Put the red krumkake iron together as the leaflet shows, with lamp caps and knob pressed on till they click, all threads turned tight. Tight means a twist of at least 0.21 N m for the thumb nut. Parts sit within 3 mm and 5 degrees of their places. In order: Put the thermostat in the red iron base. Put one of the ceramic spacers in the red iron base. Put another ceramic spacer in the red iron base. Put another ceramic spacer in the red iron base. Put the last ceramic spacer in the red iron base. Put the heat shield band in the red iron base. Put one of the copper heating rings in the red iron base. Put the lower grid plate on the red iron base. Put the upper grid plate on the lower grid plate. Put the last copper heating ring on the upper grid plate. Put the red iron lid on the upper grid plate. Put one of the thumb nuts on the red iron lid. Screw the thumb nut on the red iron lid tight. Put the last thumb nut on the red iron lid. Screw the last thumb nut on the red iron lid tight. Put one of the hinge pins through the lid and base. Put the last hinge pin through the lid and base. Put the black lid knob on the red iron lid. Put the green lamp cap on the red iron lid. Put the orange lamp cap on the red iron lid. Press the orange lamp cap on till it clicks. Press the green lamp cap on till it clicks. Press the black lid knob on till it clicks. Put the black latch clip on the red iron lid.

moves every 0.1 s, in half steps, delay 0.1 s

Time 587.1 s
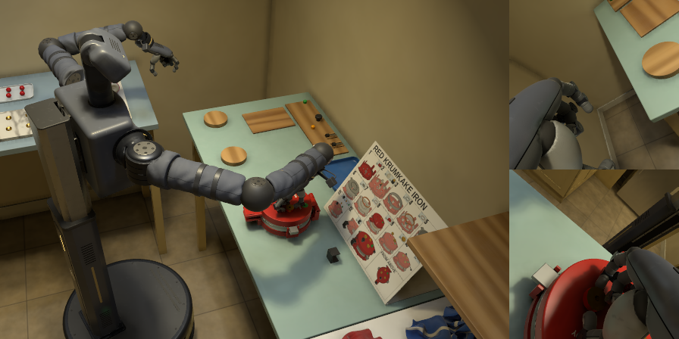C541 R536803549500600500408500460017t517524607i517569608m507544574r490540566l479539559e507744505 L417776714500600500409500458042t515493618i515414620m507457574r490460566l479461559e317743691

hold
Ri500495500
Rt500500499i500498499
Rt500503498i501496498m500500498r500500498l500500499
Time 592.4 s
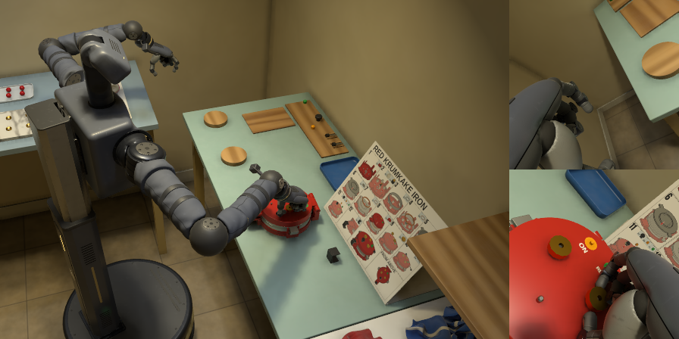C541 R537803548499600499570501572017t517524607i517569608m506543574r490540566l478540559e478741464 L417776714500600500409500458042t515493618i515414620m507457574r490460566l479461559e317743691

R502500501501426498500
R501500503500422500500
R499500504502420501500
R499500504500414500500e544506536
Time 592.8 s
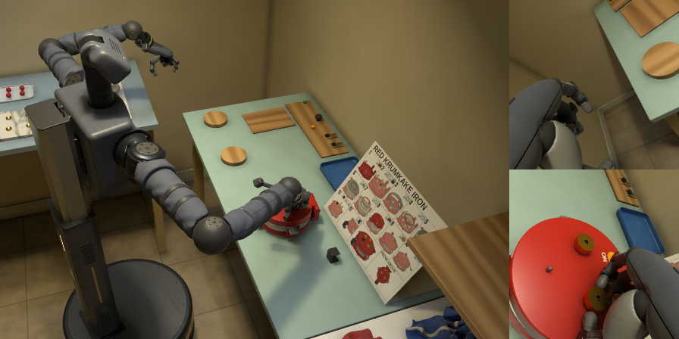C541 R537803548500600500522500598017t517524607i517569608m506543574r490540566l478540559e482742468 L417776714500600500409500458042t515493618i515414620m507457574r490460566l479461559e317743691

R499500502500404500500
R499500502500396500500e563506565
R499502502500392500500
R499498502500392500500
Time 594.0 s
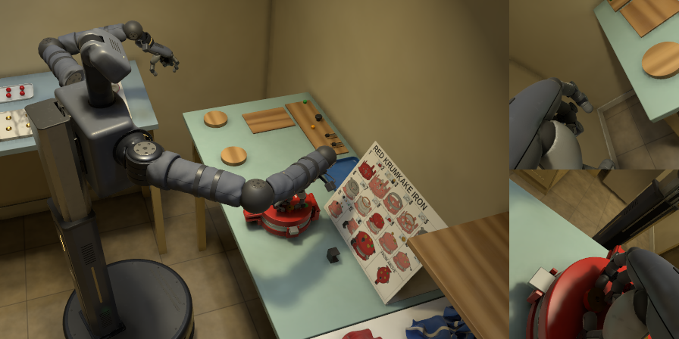C541 R536803549499600501407500462017t517524607i517569608m506543574r490540566l478540559e507744505 L417776714500600500409500458042t515493618i515414620m507457574r490460566l479461559e317743691

hold
Rt500505500i500495500
hold
Ri500495500
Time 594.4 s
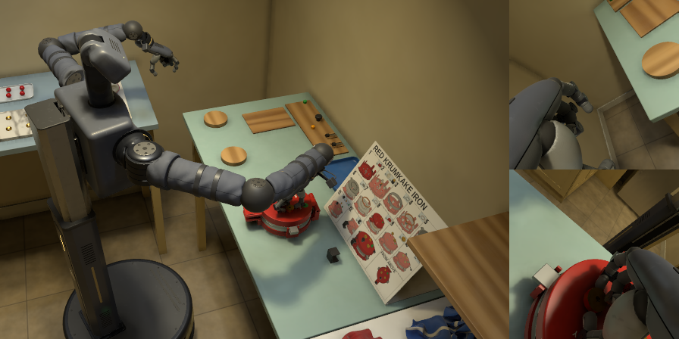C541 R536803549500600501408500460016t517525607i517568608m506543574r490540566l478540559e507744505 L417776714500600500409500458042t515493618i515414620m507457574r490460566l479461559e317743691

Rt500500499i500499499
Rt500502498i501496498m500500498r500500498l501500499
Rt500506497i501493496m500500497r500500497l501500497
Rm500500497
Rt501508498i501492497m500500497r500500497
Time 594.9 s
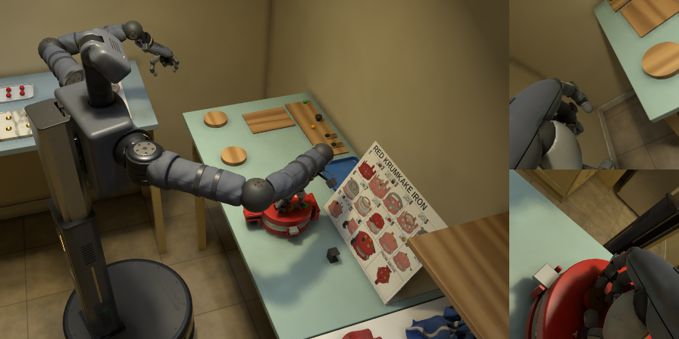C541 R536803549500600500408500460012t517527606i518565607m506543572r490540563l479540557e507744505 L417776714500600500409500458042t515493618i515414620m507457574r490460566l479461559e317743691

Rm500500497r500500497l500500498
Rm500500497l501501498
Rm500500497r500500497l501501498
R500500500500520500500m500500497l500501498
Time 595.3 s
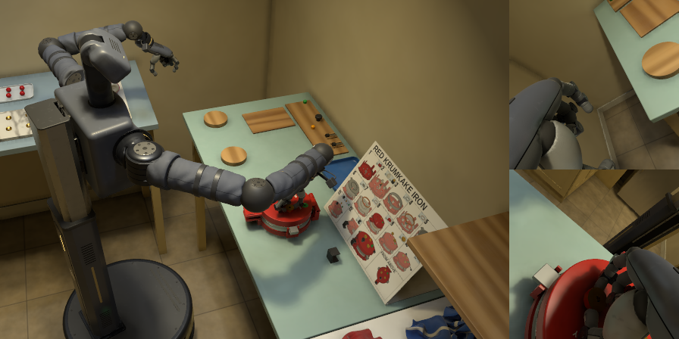C541 R536803549500600500408500460011t517528607i518565607m506543568r490540560l479540555e507744505 L417776714500600500409500458042t515493618i515414620m507457574r490460566l479461559e317743691

R500500500500562500500t501507497m500500497r500501497l500500498
R502500501500594500500e485498460
R503500499500604500500m500501497r500501498l500501498
R503500499500606500500
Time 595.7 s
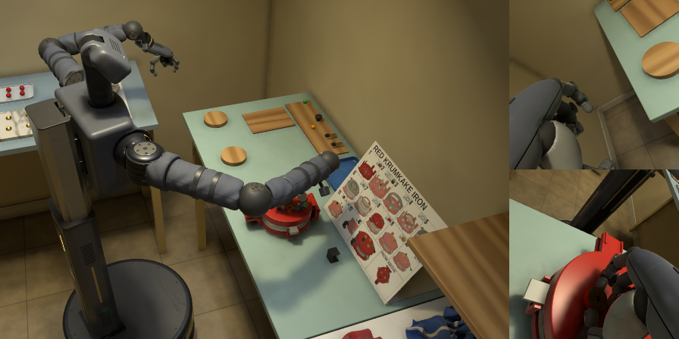C541 R537803549501600500402501518011t517528606i517565608m506544565r490541558l479541552e504744498 L417776714500600500409500458042t515493618i515414620m507457574r490460566l479461559e317743691

R501500498502606501500
R501500498502606501500m500501499r499501499
R501500498502606501500
R501500498501606498500
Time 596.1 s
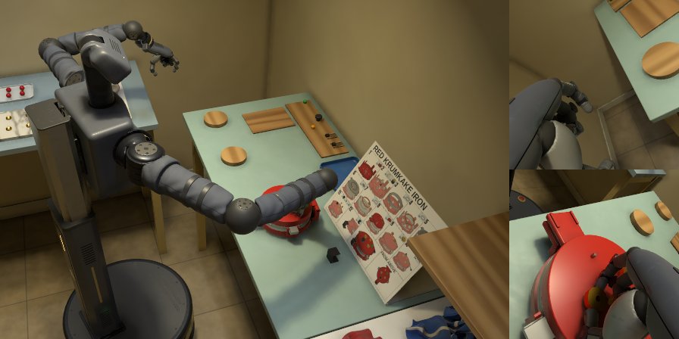C541 R537803549500600499435500576012t517528606i517565607m506545563r490542557l478542551e498745486 L417776714500600500409500458042t515493618i515414620m507457574r490460566l479461559e317743691

R501500498501606498500
R499500497501602498500r500501499
R499500497503594499500
R499500497503586499500
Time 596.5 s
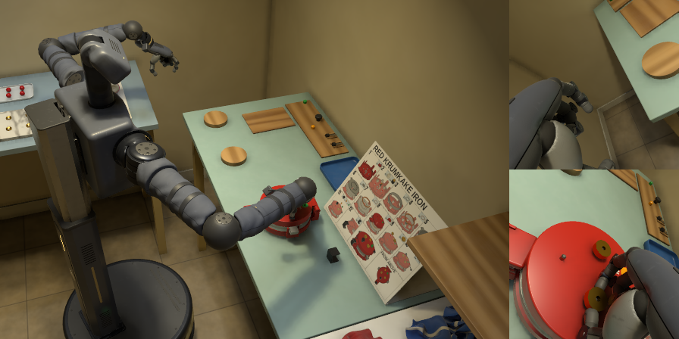C541 R537803548500600499506501600012t517528606i517565608m506545563r490542556l478542551e485743471 L417776714500600500409500458042t515493618i515414620m507457574r490460566l479461559e317743691

R498500499500580500500
R498500499500576500500
R498500499500574500500
R498500499500574500500
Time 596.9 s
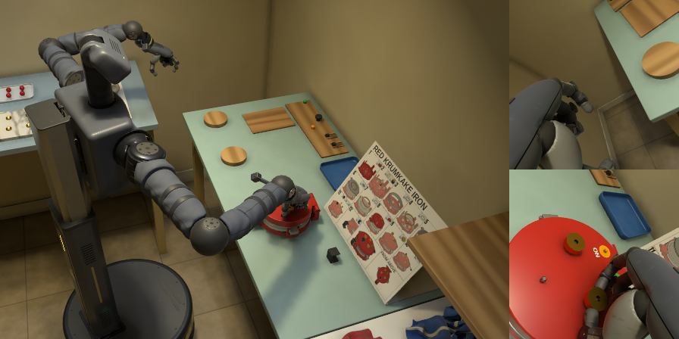C541 R537803548500600500560500580012t517528606i517565608m506545563r490543556l478542551e478741465 L417776714500600500409500458042t515493618i515414620m507457574r490460566l479461559e317743691

R498500499500574500500
R498500499500580500500
R498500499500590500500
R497500501498598499500e555508547 Le499500502
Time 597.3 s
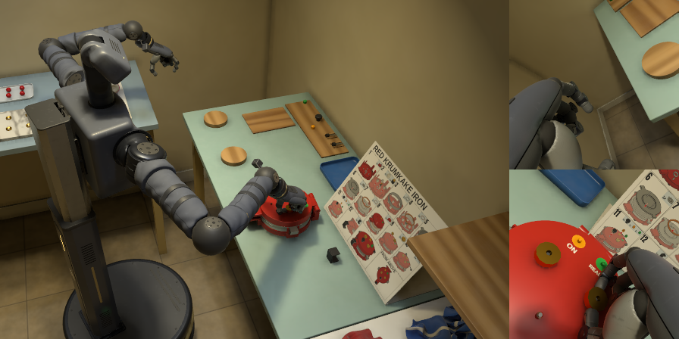C541 R537803548500600501594500534012t517528606i517565608m506545563r490543556l478542551e479742465 L417776714500600500409500458042t515493618i515414620m507457574r490460566l479461559e317743691

R497500501497604501500
R497500501497606501500
R497500501497606501500e570510585
R499500502497608501500
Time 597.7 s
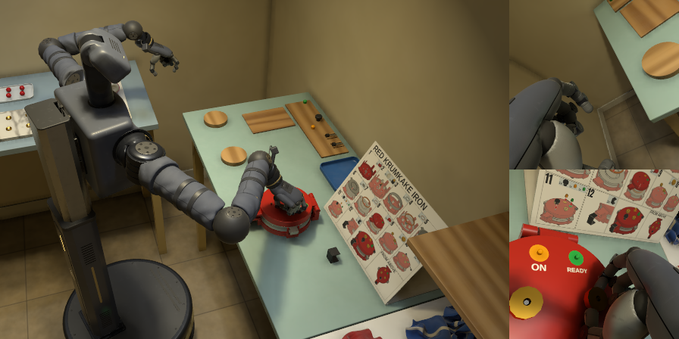C541 R536803548500600501588501452012t517528606i517565608m506545563r490543556l478542551e495744481 L417776714500600500409500458042t515493618i515414620m507457574r490460566l479461559e317743691

R499500502497608501500
R497500501497598501500t501505498i501494498
R498500499497560503500t500501500i500498500
R500500500t500499500i500501500e510504519 Le498490499
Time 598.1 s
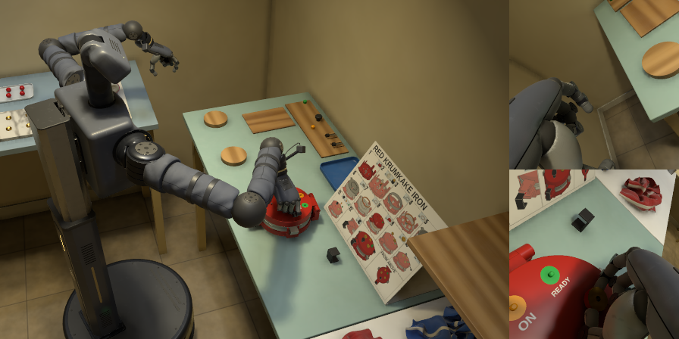C541 R536803548501600501543500410012t517528606i517565608m506545563r490543556l478542551e502747493 L417776714500600500409500458042t515493618i515414620m507457574r490460566l479461559e317743691

Rt500498500i500502500e503494503
Rt500496500i500503499 Le499498502
R500500500500500500500
Rt500498500
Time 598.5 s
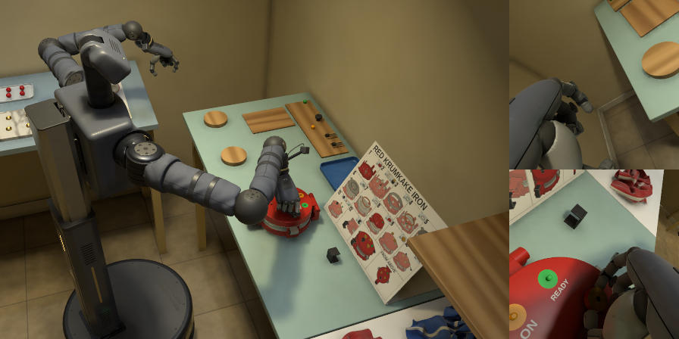C541 R536803548500600500540500408017t517525607i517568608m506545563r490543556l478542551e503746496 L417776714500600500409500458042t515493618i515414620m507457574r490460566l479461559e317743691

Rm500499504r500500503l500499501
R498500499500490500500m500498507r500499504l501498505
R501500498500452500500m500498508r500498507l500499504
R501500498500414500500m500500507l500499503
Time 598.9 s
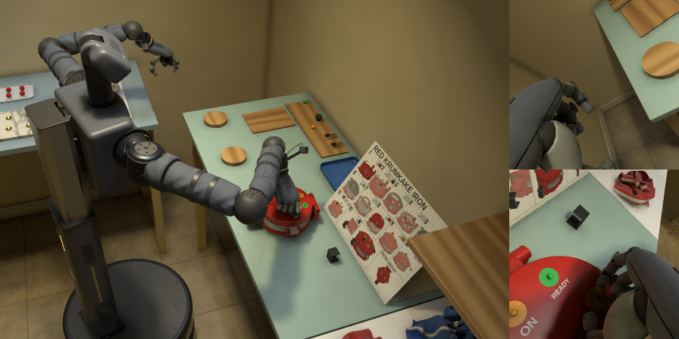C541 R536803548500600500546500411018t517524607i517569607m506543568r490542559l479540554e503746495 L417776714500600500409500458042t515493618i515414620m507457574r490460566l479461559e317743691

R501498496500398500500r500500504l500500502
R501498498500394500500m500500503r500500502
R501500498500394500500m500500502r500500502l500500502
R500500500500394500500r500500502
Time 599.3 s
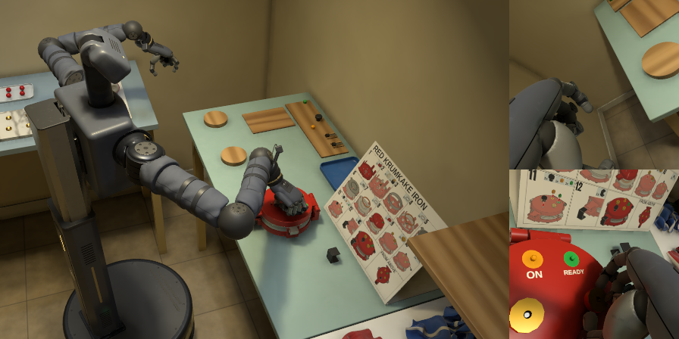C541 R536803548499600500594500466017t517524607i517569607m506543573r490541564l478540557e494744481 L417776714500600500409500458042t515493618i515414620m507457574r490460566l479461559e317743691

R502498501503396499500r500500502l500500502
R502498501503400499500
R503500499502410501500l501500501
R502500501502420501500
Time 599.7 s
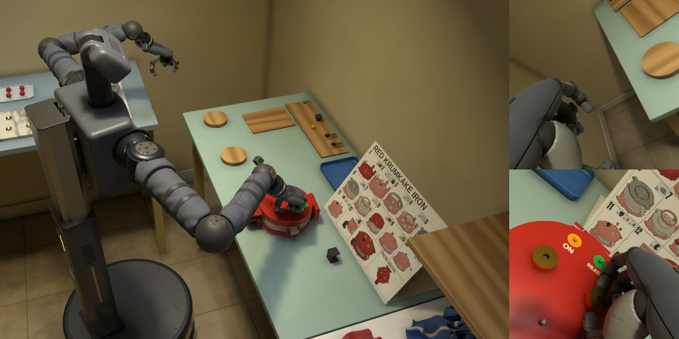C541 R537803548499600499588501547018t517524607i517569607m506544574r490541566l478540559e479741466 L417776714500600500409500458042t515493618i515414620m507457574r490460566l479461559e317743691

R504500501502424501500l501499501
R504500501503426499500
R502498501501426498500
R502498501501426498500
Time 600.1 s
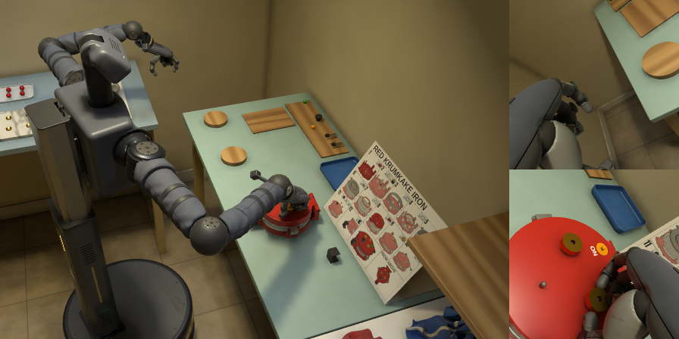C541 R537803548500600500557500582018t517524607i517569607m506544574r490541566l479539560e478741464 L417776714500600500409500458042t515493618i515414620m507457574r490460566l479461559e317743691

R501500503500422500500
R501500503500418500500
R499500504500410500500
R499500504500400500500e556506556 Le500502500
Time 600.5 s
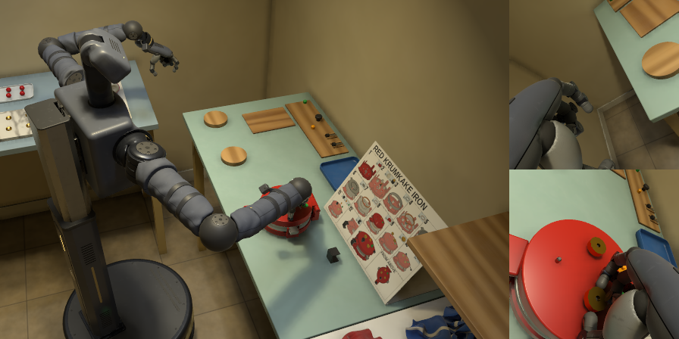C541 R537803548500600500502500600018t517524607i517569607m506544574r490541566l479539560e483742469 L417776714500600500409500458042t515493618i515414620m507457574r490460566l479461559e317743691

R499500504500394500500
R499498502500394500500
R497502501500394500500
R497500501500394500500e552504582
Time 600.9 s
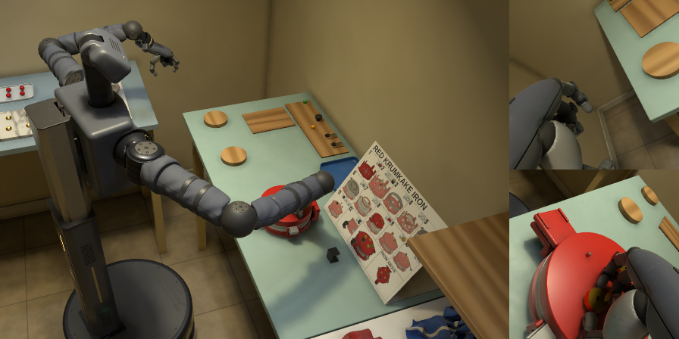C541 R537803549500600501432500573018t517524607i517569607m506544574r490541566l479539560e495744482 L417776714500600500409500458042t515493618i515414620m507457574r490460566l479461559e317743691

R497500501498394499500
R498500499496394499500
R498500499496394499500e526494561
R500500500498394499500 Le499496502
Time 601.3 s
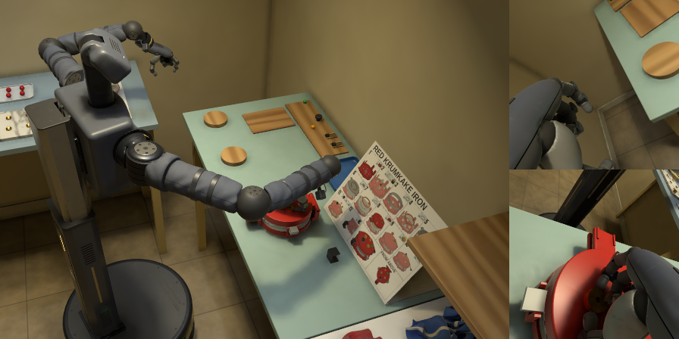C541 R536803549500600501400500494018t517524607i517569607m506544574r490541566l479539560e506745501 L417776714500600500409500458042t515493618i515414620m507457574r490460566l479461559e317743691

R501500498498424499500
R501500498498466499500
hold
Rt500502500i500499501
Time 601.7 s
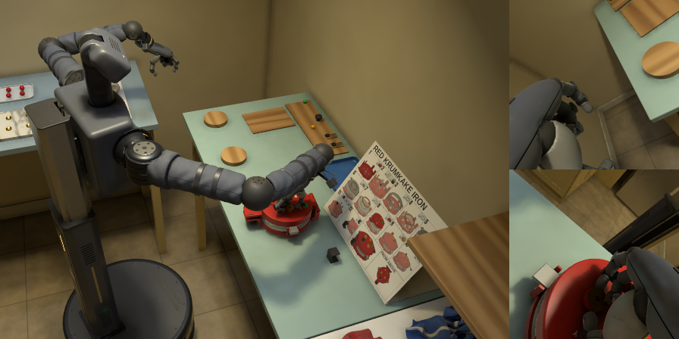C541 R536803549499600500408500460018t517524607i517569607m506544574r490541566l479539560e507743506 L417776714500600500409500458042t515493618i515414620m507457574r490460566l479461559e317743691

R500500500t501505500i500496501
Ri501495500
Ri501495500
Rt500499499i500498499
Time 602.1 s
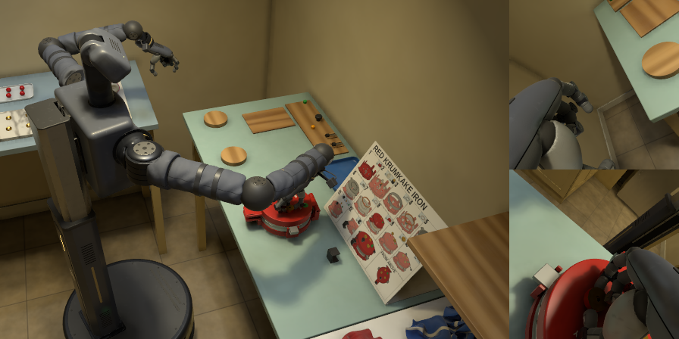C541 R536803549500600500408500460013t517527607i518566609m506544574r490541566l479539560e507743506 L417776714500600500409500458042t515493618i515414620m507457574r490460566l479461559e317743691

Rt500502498i500496498m500500498r500500498l500500499
Rt500506497i501493496m500500497r500500497l500500497
Rt500507497m500500497l501500497
R500500500500502500500t500508498i501492497m500500497r500500497
R500500500501532498500t501507498m500500497r500500497l501501497
R500500500501574498500m500500497
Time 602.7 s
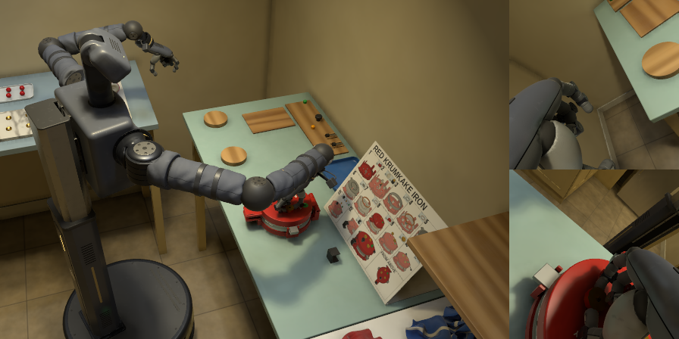C541 R536803549500600500408500461012t517528606i518565607m506544571r490541563l479539557e507743506 L417776714500600500409500458042t515493618i515414620m507457574r490460566l479461559e317743691

R502500501500598500500m500500497r500500497
R503500499501604503500m500500497r500500497l500500498
R501500498502606501500
R501500498500606500500m500500497r500501497l500500498e461490423
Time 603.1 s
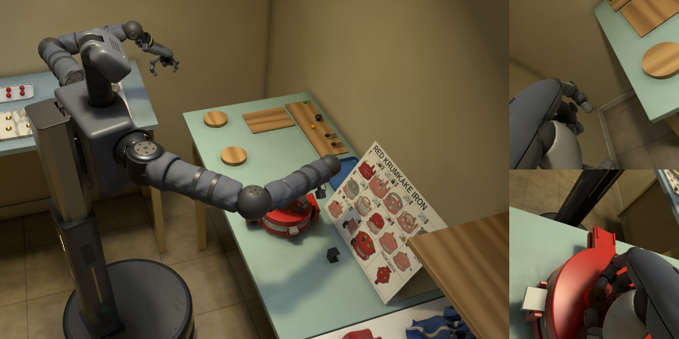C541 R537803549500600500403500523011t518528606i517565608m506544567r490540560l479540554e504745497 L417776714500600500409500458042t515493618i515414620m507457574r490460566l479461559e317743691

R501500498500606500500
R501500498501606498500
R501500498503606499500m500501498r499501499l500501499
R499500497503606499500
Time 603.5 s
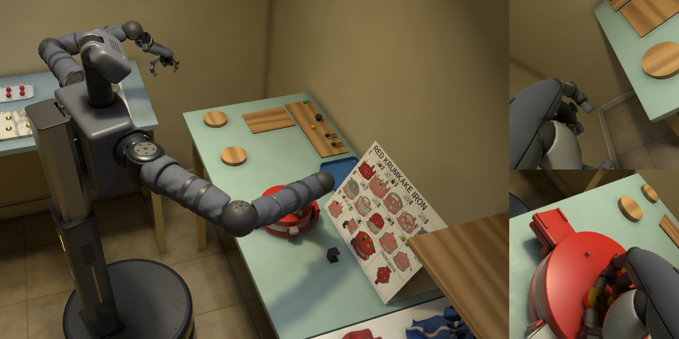C541 R537803549500600499448501585011t518528606i517565608m506544564r490541557l479540552e494744480 L417776714500600500409500458042t515493618i515414620m507457574r490460566l479461559e317743691

R499500497501600498500
R499500497500590500500r500501499l500501499
R498500499501584498500
R498500499501578498500
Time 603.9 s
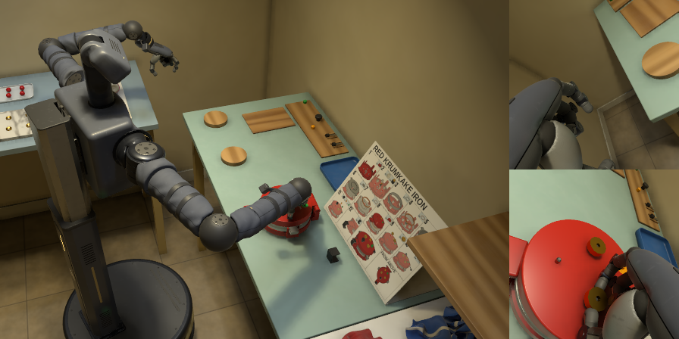C541 R537803548499600499519501598012t517528606i517565608m506545563r490542556l478541551e482742468 L417776714500600500409500458042t515493618i515414620m507457574r490460566l479461559e317743691

R498500499500574500500
R498500499500574500500
R498500499500576500500
R498500499500576500500
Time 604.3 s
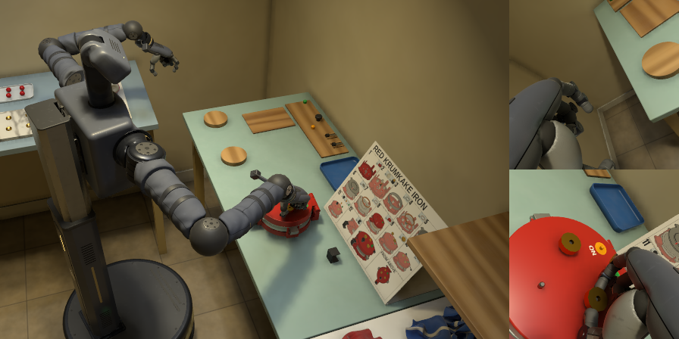C541 R537803548500600500568500573012t517528606i517565608m506545563r490543556l478542551e478741464 L417776714500600500409500458042t515493618i515414620m507457574r490460566l479461559e317743691

R498500499500582500500
R497500501500592500500
R497500501500600500500e559510548
R497500501500606500500
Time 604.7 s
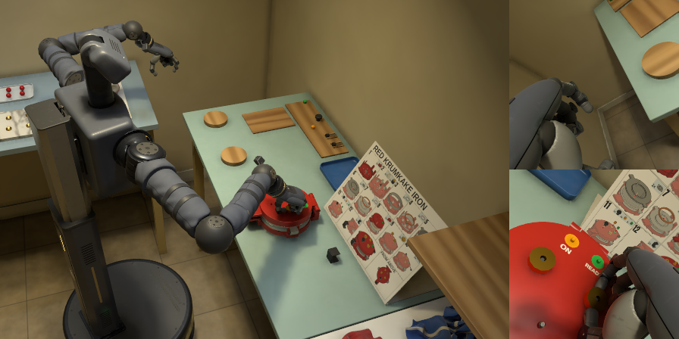C541 R537803548500600501599500512012t517528606i517565608m506545563r490543556l478542551e485743471 L417776714500600500409500458042t515493618i515414620m507457574r490460566l479461559e317743691

R497500501497608501500e573506577
R497500501497606501500
R497500501497606501500
R499500502497608501500
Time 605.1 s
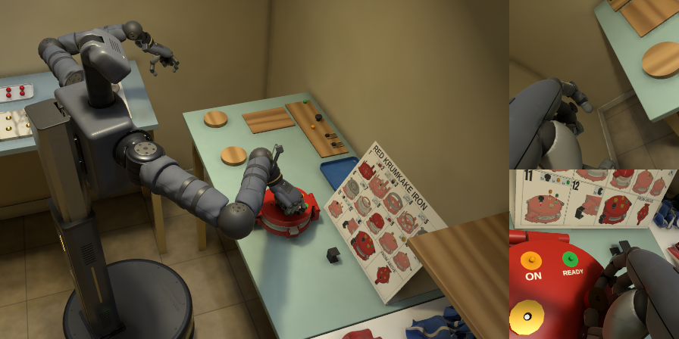C541 R536803548501600501584500446012t517528606i517565608m506545563r490543556l478542551e496744483 L417776714500600500409500458042t515493618i515414620m507457574r490460566l479461559e317743691

R499500502497588503500t500504498i501495498
R497500501497546503500t500501500i500499500
R498500499499514502500t500498500i500501500
Rt500497500i500502500
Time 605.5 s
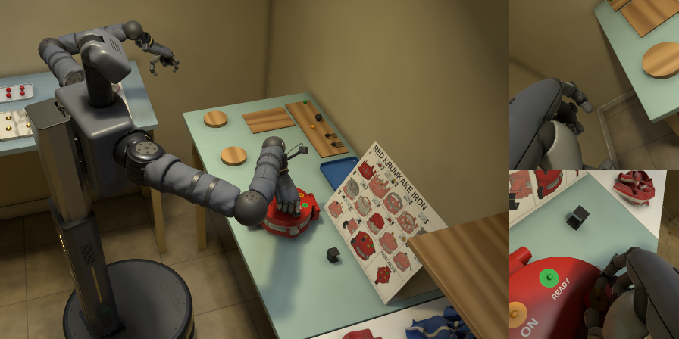C541 R536803548501600500540500409012t517528606i517566608m506545563r490543556l478542551e503747495 L417776714500600500409500458042t515493618i515414620m507457574r490460566l479461559e317743691

Rt500496500i500503500
hold
Rt500499500m500500501r500500501l500500501
Rm500499505r500500503l500499504
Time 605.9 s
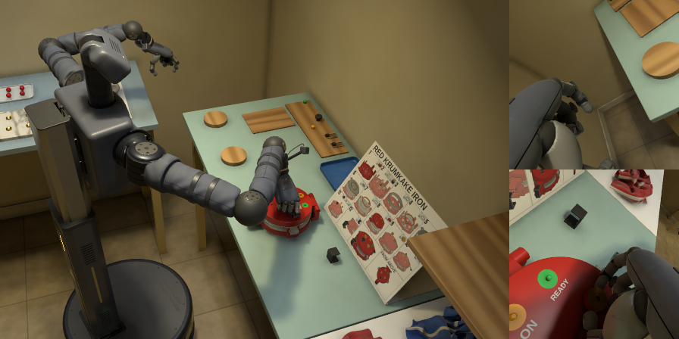C541 R536803548501600500539500408018t517524607i517569608m506545563r490543556l478542551e503747495 L417776714500600500409500458042t515493618i515414620m507457574r490460566l479461559e317743691

Rm500498507r500499504l501497504
Ri500500499m500498508r500498507l500499504
Rm500500506r500499504
Rm500501504r500501503l500500502
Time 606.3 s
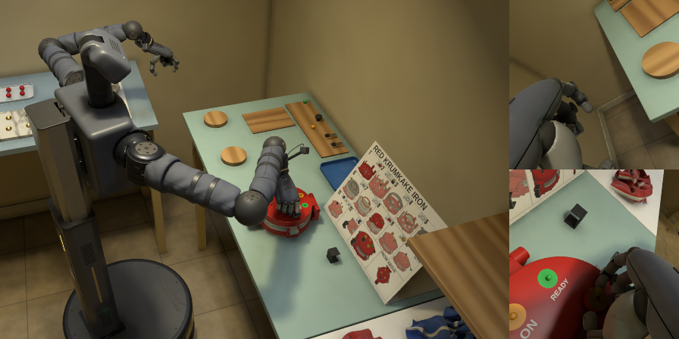C541 R536803548500600500540500408017t517524606i517569608m506542571r490541562l478540555e503747495 L417776714500600500409500458042t515493618i515414620m507457574r490460566l479461559e317743691

Rr500500502
R500500500500480500500r500500502l501500502
R501500498500440500500m500500501
R501500496500408500500r500500502l500500502e464482433
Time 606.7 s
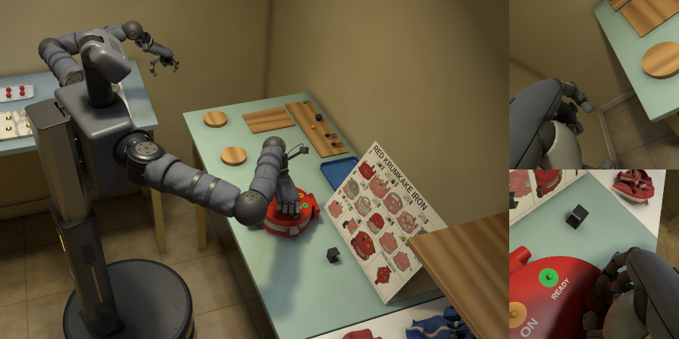C541 R536804548500600500550500413017t517524606i517569607m506544573r490541564l478540557e501747492 L417776714500600500409500458042t515493618i515414620m507457574r490460566l479461559e317743691

R501498498500396500500r500499501
R501498498500394500500r500499501
R501500498500394500500
R502500501500394500500
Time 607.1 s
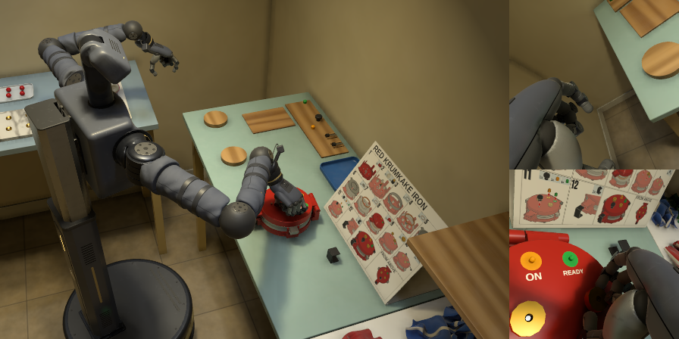C541 R537804548500600499596500472017t517524606i517569607m506544574r490540566l478540559e490744475 L417776714500600500409500458042t515493618i515414620m507457574r490460566l479461559e317743691

R502500501503396499500l501499501
R502498501503402499500
R502498501502412501500
R502500501502422501500
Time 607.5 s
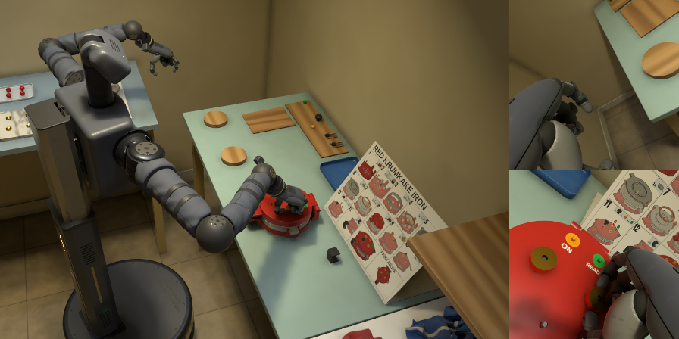C541 R537804548500600499593501537017t517524606i517569607m506544574r490540566l479539560e480742466 L417776714500600500409500458042t515493618i515414620m507457574r490460566l479461559e317743691

R503500499502426501500
R502500501502426501500
R504498501503426499500
R501498503501424498500
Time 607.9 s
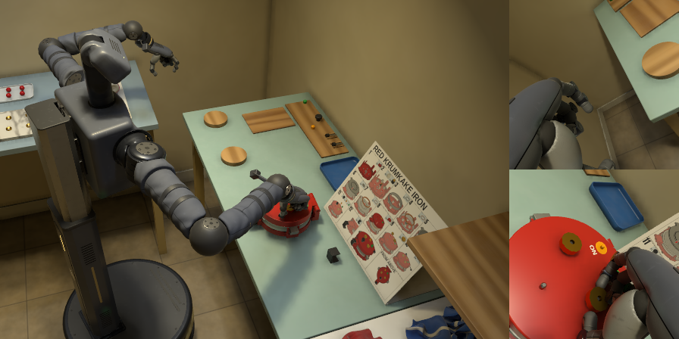C541 R537804548499600500553501585017t517524606i517569607m506544574r490540566l479539560e479741465 L417776714500600500409500458042t515493618i515414620m507457574r490460566l479461559e317743691

R501500503500420500500
R499500502500416500500
R499500504500408500500e551506545
R499500504500400500500
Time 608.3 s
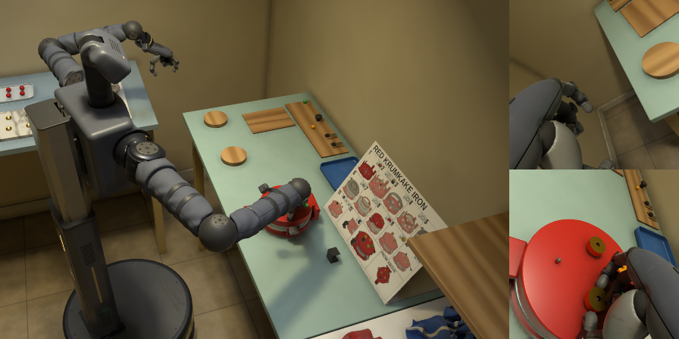C541 R537803548500600500505500600017t517524606i517569607m506544574r490540566l479539560e484743470 L417776714500600500409500458042t515493618i515414620m507457574r490460566l479461559e317743691

R501498503500394500500
R499502502500392500500e559506576
R497500501500394500500
R497498501498394499500
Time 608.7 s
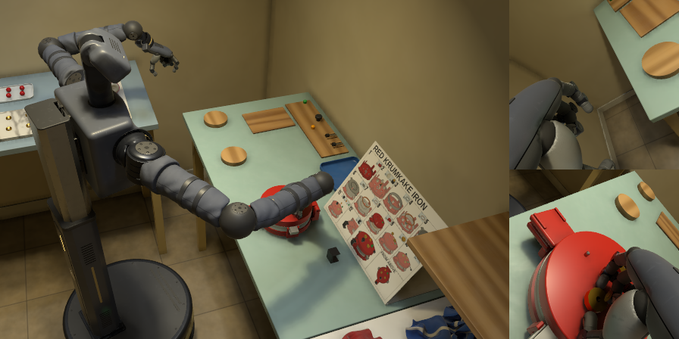C541 R537804549500600500434500575017t517524606i517569607m506544574r490540566l479539560e497744484 L417776714500600500409500458042t515493618i515414620m507457574r490460566l479461559e317743691

R497500501498394499500
R498502499498394499500e533498570
R498502499498394499500
R498500499498400499500
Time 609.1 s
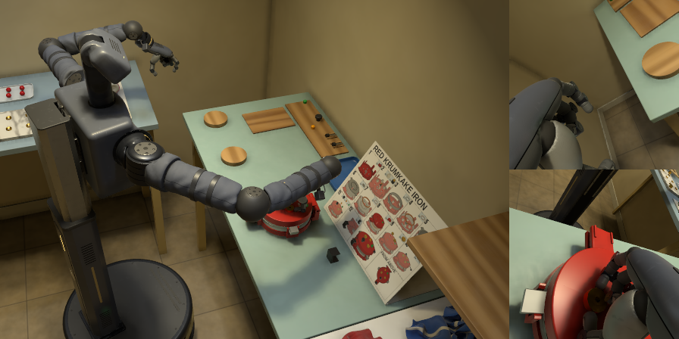C541 R536803549500600501400500498017t517524606i517569607m506544574r490540566l479539560e506745502 L417776714500600500409500458042t515493618i515414620m507457574r490460566l479461559e317743691

R498500499498436499500
R501500498e505492510
hold
hold
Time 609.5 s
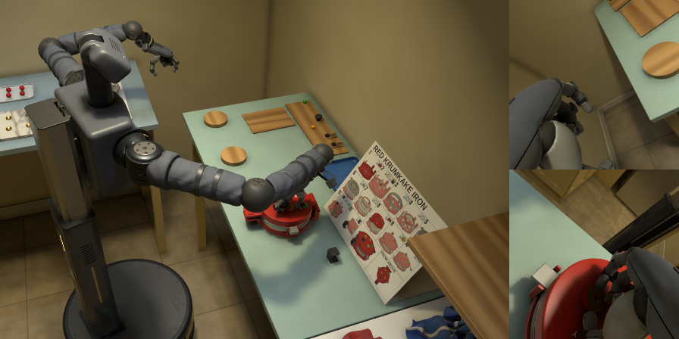C541 R536803549499600500408499460017t517524606i517569607m506544574r490540566l479539560e507744505 L417776714500600500409500458042t515493618i515414620m507457574r490460566l479461559e317743691

R500500500t500504500i500496500
Rt500505500
Ri500495500
Rt500499500i500500501
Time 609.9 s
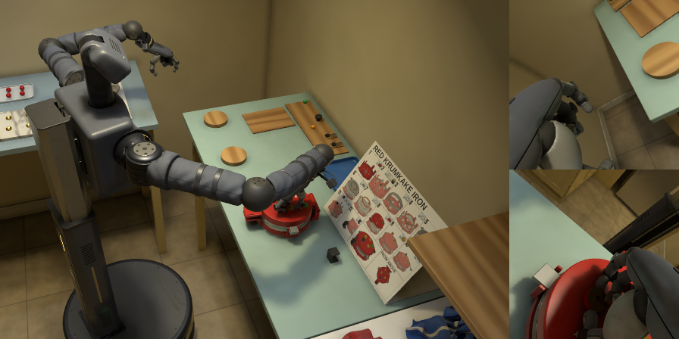C541 R536803549500600500408500461013t517527607i517567608m506544574r490540566l479539560e507744506 L417776714500600500409500458042t515493618i515414620m507457574r490460566l479461559e317743691

Rt501509496i502491496m500500499r500500499l500501499
Rt502520490i504481489m500500497r500500497l500500497
R500500500500506500500t503527485i505475483l501500497
R500500500501544498500t503526486i504477485m500500497r500500497l501500497
R501498498501586498500t504527486i504475485m500500497r500500497l501501497
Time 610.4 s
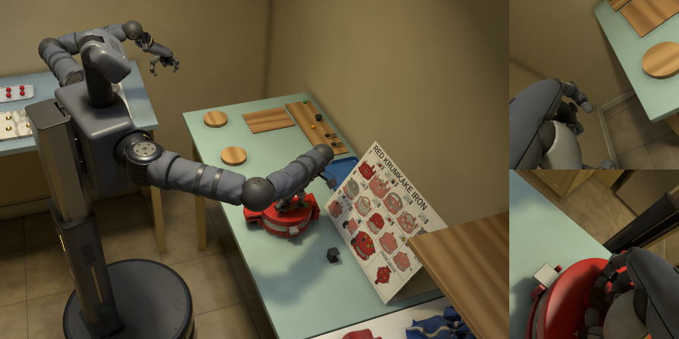C541 R536804549499600500407499462010t517529605i519564607m506544572r490540564l479539557e507744506 L417776714500600500409500458042t515493618i515414620m507457574r490460566l479461559e317743691

R501498498500608500500m500500497
R503498499500612500500m500500497r500500497l500500498e470496433
R501500498502612501500t505526485m500500497r500500497l500500498
R501500498502612501500
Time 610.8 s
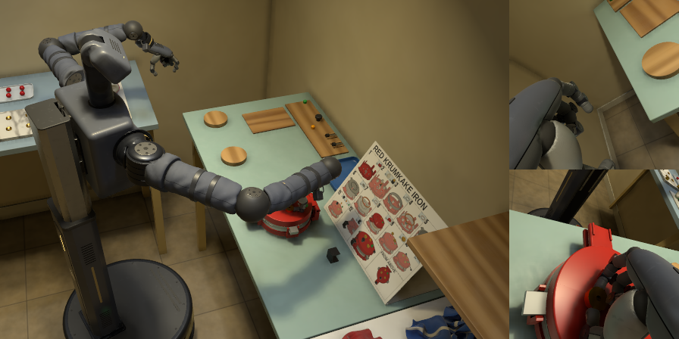C541 R537804549500600499405500532009t516530606i518565607m506544568r490540561l479540554e503745495 L417776714500600500409500458042t515493618i515414620m507457574r490460566l479461559e317743691

R501500498502612501500i505475484m500500497r500501497l500501498
R501500498501612498500
R499500497501610498500
R499500497503608499500m500501498r499501499l500501499
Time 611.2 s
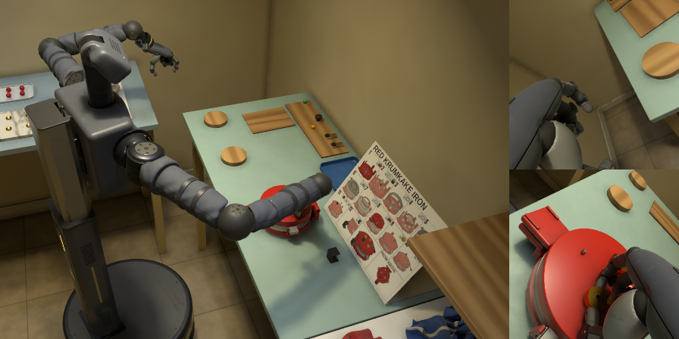C541 R537804548500600499459501591009t517530606i518565607m506544565r490541557l479540552e492744478 L417776714500600500409500458042t515493618i515414620m507457574r490460566l479461559e317743691

R498500499503598499500
R498500499500584500500
R498500499500578500500r500502499
R498500499501576498500
